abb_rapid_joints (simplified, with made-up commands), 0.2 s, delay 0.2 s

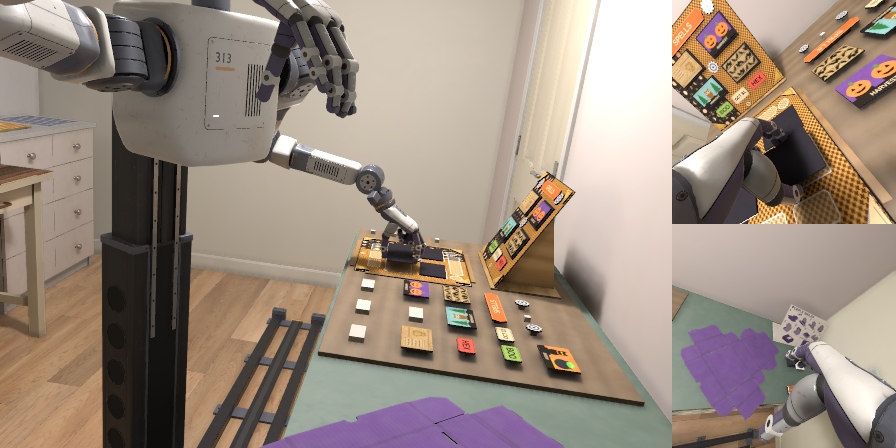R joints 108 66 -76 122 -98 91 -125, 478 -261 479, 0 0 -100, 100 0 0, 96, tips 15 -12 123, 21 106 124, 4 106 125, -13 107 122, -28 104 102. L joints -52 26 41 113 43 -44 7, 228 554 42, 0 0 -100, -89 -45 0, 67, tips 15 -6 124, 24 -88 125, 6 -88 125, -9 -41 65, -21 -39 58. Torso joints 798. Base. Camera 884 -794 517, -52 81 -26, 82 56 10
T_ROB_R: MoveAbsJ [107.8,65.9,-75.8,122.3,-98.4,91.2,-124.6], v10, fine, tool0;
T_ROB_R: g_MoveTo 96.0;
T_ROB_R: Set_thumb [15.0,-12.1,123.1];
T_ROB_R: Set_index [21.1,105.7,124.2];
T_ROB_R: Set_middle [4.0,106.3,125.3];
T_ROB_R: Set_ring [-12.5,106.7,121.6];
T_ROB_R: Set_little [-28.1,104.4,102.2];
T_ROB_L: MoveAbsJ [-52.0,26.3,41.4,112.9,43.3,-43.7,6.6], v10, fine, tool0;
T_ROB_L: g_MoveTo 66.8;
T_ROB_L: Set_thumb [14.9,-6.4,124.2];
T_ROB_L: Set_index [23.5,-88.4,125.5];
T_ROB_L: Set_middle [6.2,-88.0,125.4];
T_ROB_L: Set_ring [-9.5,-40.7,64.8];
T_ROB_L: Set_little [-20.9,-39.1,58.4];
Set_torso [798.3];
Set_base [0.0,0.0,0.0];

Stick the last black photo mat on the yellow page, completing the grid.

T_ROB_R: MoveAbsJ [107.7,65.9,-75.8,122.3,-98.4,91.2,-124.6], v10, fine, tool0;
T_ROB_R: Set_thumb [14.9,-12.0,123.1];
T_ROB_L: MoveAbsJ [-51.0,25.9,40.2,110.9,42.9,-42.3,5.6], v40, fine, tool0;
T_ROB_L: g_MoveTo 64.9;
T_ROB_L: Set_thumb [14.8,-7.8,124.3];
T_ROB_L: Set_index [23.6,-88.5,125.5];
T_ROB_L: Set_middle [6.2,-86.7,125.3];
T_ROB_L: Set_ring [-9.5,-40.0,65.1];
T_ROB_L: Set_little [-21.3,-39.0,58.7];
Set_base [0.0,0.2,0.0];
